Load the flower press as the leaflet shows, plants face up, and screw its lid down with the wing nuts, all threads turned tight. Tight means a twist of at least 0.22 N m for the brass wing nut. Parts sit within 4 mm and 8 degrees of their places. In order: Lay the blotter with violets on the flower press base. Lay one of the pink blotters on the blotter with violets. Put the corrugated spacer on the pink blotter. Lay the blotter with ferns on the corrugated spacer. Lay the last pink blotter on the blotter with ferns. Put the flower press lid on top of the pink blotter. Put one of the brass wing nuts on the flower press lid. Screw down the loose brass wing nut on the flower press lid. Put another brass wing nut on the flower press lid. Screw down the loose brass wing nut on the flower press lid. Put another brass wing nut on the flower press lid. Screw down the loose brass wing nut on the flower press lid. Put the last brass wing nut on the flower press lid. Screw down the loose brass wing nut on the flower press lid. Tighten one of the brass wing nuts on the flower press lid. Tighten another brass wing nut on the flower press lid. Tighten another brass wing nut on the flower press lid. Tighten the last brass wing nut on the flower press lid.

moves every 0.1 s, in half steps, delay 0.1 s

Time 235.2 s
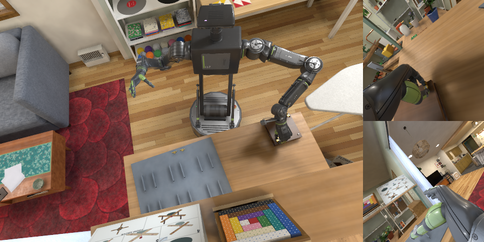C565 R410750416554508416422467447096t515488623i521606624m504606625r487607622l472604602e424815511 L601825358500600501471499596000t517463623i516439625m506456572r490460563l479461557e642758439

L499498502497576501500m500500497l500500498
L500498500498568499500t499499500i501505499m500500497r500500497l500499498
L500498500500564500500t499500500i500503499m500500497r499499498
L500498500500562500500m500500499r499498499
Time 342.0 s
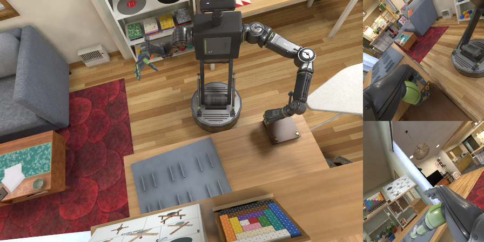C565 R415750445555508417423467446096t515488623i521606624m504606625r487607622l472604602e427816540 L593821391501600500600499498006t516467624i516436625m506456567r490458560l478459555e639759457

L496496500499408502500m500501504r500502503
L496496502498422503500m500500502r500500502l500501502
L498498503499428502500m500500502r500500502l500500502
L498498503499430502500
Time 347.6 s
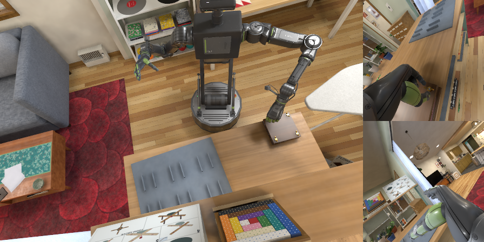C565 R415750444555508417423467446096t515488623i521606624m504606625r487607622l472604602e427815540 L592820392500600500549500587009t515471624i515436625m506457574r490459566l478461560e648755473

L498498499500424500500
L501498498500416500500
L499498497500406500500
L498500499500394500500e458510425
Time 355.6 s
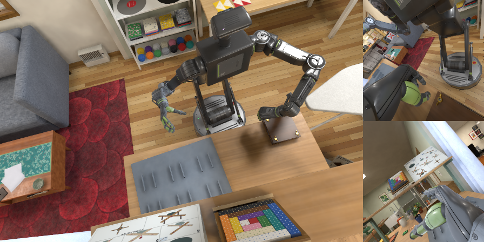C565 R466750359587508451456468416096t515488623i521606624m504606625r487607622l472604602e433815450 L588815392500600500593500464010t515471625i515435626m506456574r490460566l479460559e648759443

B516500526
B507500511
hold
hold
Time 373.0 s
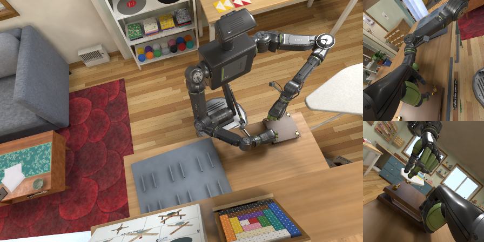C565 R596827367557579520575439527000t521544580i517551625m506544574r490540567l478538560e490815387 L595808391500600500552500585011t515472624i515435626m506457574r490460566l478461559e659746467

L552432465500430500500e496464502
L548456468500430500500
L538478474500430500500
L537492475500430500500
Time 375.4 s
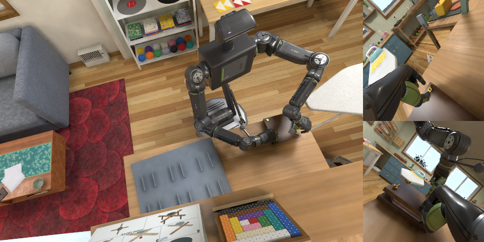C565 R596827367557579520575439527000t521544580i517551625m506544574r490540567l478538560e490815387 L631821368500600500404500528012t515473624i515434626m506457574r490460566l478461559e647752438

L500526500
L500520500500508500500t500499500i500502500
L499508502500546500500t501492498i501509498m500500499r500500499e519492527
L499498502500586500500t500497500i500503500m499500500r499500500e539482561
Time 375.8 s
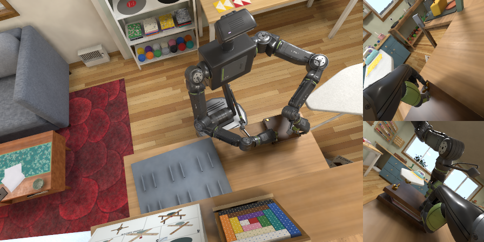C565 R596827367557579520575439527000t521544580i517551625m506544574r490540567l478538560e490815387 L631825367500600500409500541009t515471624i515437625m506457574r490460566l478461559e649753440

Ri500502500 L501496503498606499500t501490497i501510497m500500499r500500499l501500499
L499496502498608499500t502483494i503518493m500500497r500500497l501500497e537486576
L499498502498598499500t501481493i503519492
Re502502504 L496498502500588500500t499493498i502510497m500500497r500500497e514476540
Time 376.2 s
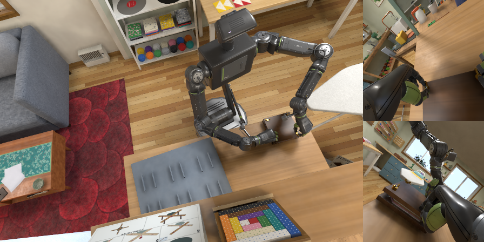C565 R597827367557579520575439527000t521544580i517550625m506544574r490540567l478538560e490815387 L632825368501600500455500589000t518461622i516440624m506456572r490460564l479460557e655751452

L495498504500578500500m500500497r500500497l501500498
L496498502499566502500m500500497l500500498
L498498503499556502500t498502501i501506498m500500497r500500497l500500498
L498500503500554500500t498505502i500504499m500500497r500500497l500500498
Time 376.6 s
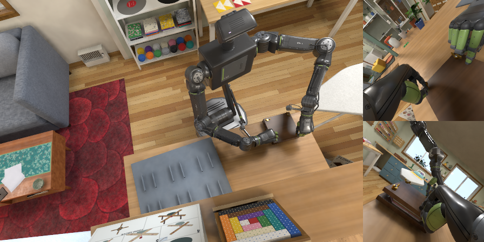C565 R597827367557579520575439527000t521544580i517550625m506544574r490540567l478538560e490815387 L632825368500600500507500600000t517458621i516441624m506456568r490460561l479460555e657746458

Ri499503500 L497500501501554498500t498507503i500502500m500500497r500499498l500499498
Re500502500 L499500502501558498500i500501500m500499498e503554502
L498500503502560501500t497507502i500499500m500500501r500498501l500499501e500574500
L500502504502562501500t497507501m500500503r500499502l500500502e493574492
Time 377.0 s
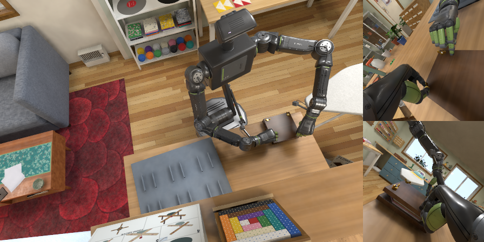C565 R596827367557579520575439527000t521544580i517551625m506544574r490540567l478538560e490815387 L632825367501600500547500589000t519461623i516440625m506456565r490459558l479459553e657751458

Ri499502500 L498500503502574501500m500501504r500500503l500501503e482568467
L498500503502592501500i500501500r500501503
L496502502500604500500m500500503l501501502
L496502502501608498500t498498500i501505499m500500501
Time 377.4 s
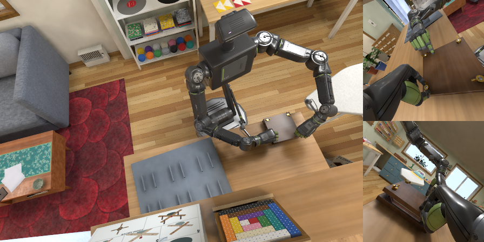C565 R597827367557579520575439527000t521544580i517550625m506544574r490540567l478538560e490815387 L632825367500600500588500547005t517467623i515437625m507457569r490459562l478460556e654764452

Ri499503500 L495502504502612497500t498495499i501507498m500500499r499499499l500500499
L497502505504612498500i501507498m500500497r500499498l500499498e405486381
L499496506503562499500t498496499i501505499m500500498r500500498
L501486505501476498500t498500500i500501500m500500502r500501501l501500501
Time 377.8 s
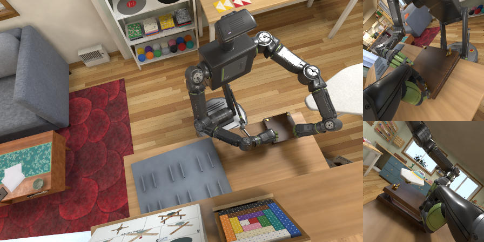C565 R596827367557579520575439527000t521544580i517551625m506544574r490540567l478538560e489815387 L631825367499600500596501472004t518467624i516440624m507457568r490459561l478460555e639765430

L503480506501414498500t497503500i500496500m500500505r500500503l500500502
L504470505500388500500t497505501i499494501r500500504e580486613
L502472504498382499500t499505501i499494501l500500502e569480609
L498482499497388501500i500497500m499500502r500500502e552472599
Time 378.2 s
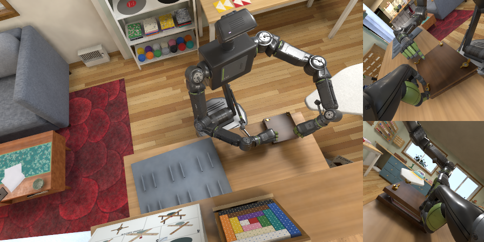C565 R597827367557580520575439527000t521544580i517550625m506544574r490540567l478538560e489815387 L632821368501600501591499542010t515471625i515435626m507457573r490459564l478460557e653762449

L497492498496396502500t500501500r500500502l500500502e535450571
L497494498498412503500e522432542
L497496501499430502500l500500501
L497496501499442502500e501448510
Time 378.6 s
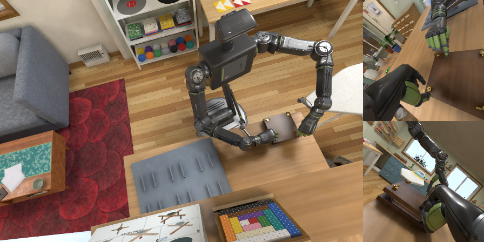C565 R597827367557579520575439527000t521544580i517551625m506544574r490540567l478538560e490815387 L631820368500600501551499586011t515472625i516434625m506457574r490459566l478460559e657753459

L496498502499444502500l501501501e500462504
L496498502500442500500
L497496501500442500500
L497500501500442500500
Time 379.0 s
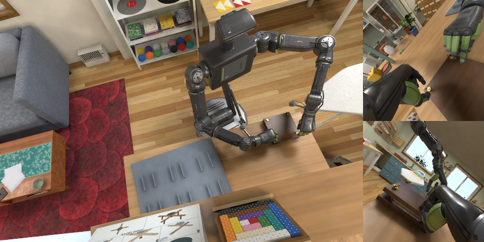C565 R597827367557579520575439527000t521544580i517551625m506544574r490540567l478538560e490815387 L631820368500600501506499600011t515472625i516434625m506457574r490459566l479461560e657744460

L498498499499440502500
L498498499499430502500
L501498498500414500500
L499496497500400500500e474504437
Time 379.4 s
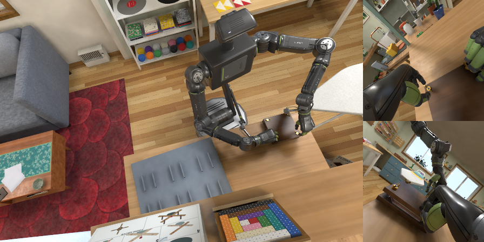C565 R597827367557579520575439527000t521544580i517550625m506544574r490540567l478538560e490815387 L632820368500600500454500589011t515472625i516434625m506457574r490459566l479461560e656747455

L498498499500390500500
L500498500500382500500e451510409
L500500500502378501500
L497500501502392501500e444518421
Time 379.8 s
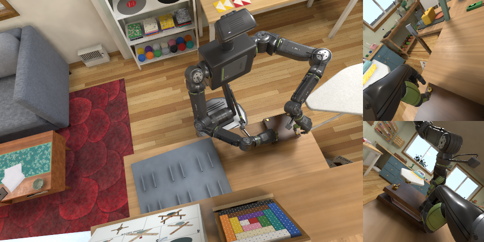C565 R597827367557579520575439527000t521544580i517551625m506544574r490540567l478538560e490815387 L632820368500600499406500535011t515472625i516434625m506457574r490459566l479461560e650748442

L496500502503438499500
hold
hold
L501500503
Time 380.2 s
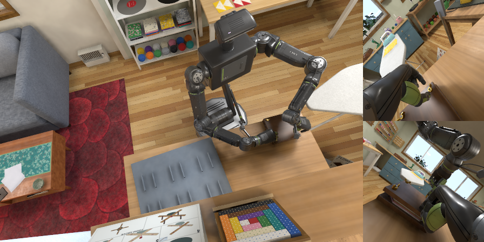C565 R596827367557579520575439527000t521544580i517551625m506544574r490540567l478538560e490815387 L631819368501600500400501498011t515472625i516434625m506457574r490459566l479461560e642750432

hold
Ri499501500 Lt500501500
L499508502500494500500
L497520501500486500500
L498526499500486500500
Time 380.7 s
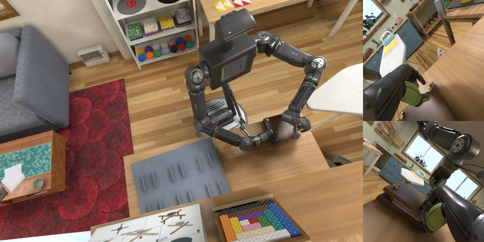C565 R597827367557579520575439527000t521544580i517551625m506544574r490540567l478538560e490815387 L631821368500600500400500495012t515473625i516434625m506457574r490459566l479461560e641752430

L500522500t500497500
L499512502i499503501
L499502502499502502500t500497500
L500496500499532502500t500497500i500501500
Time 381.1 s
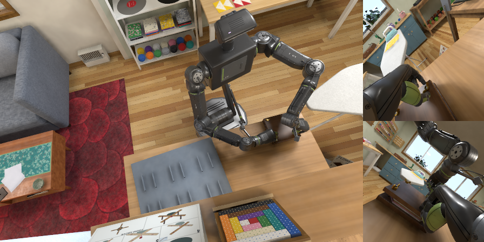C565 R597827367557579520575439527000t521544580i517551625m506544574r490540567l478538560e490815387 L631825368500600500401500490009t515470625i515435626m506457574r490459566l479461560e641754430

L500496500500576500500t500499500i500501500e535476543
Ri500501500 L501498503498602499500
L500498504498608499500i500501500
L499498502500608500500e546484580
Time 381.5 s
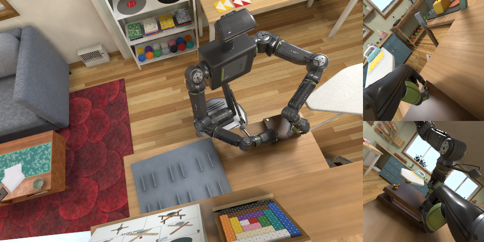C565 R597827367557579520575439527000t521544580i517551625m506544574r490540567l478538560e490814387 L631825367500600500407500536008t517469625i515435626m506457574r490459566l479461560e647750438

L497498501500608500500i501503499
L496498500500602500500t495500499e529488565
L496498500500592500500t494500499i501504499e515476538
L494498499500582500500t493500500i501505499
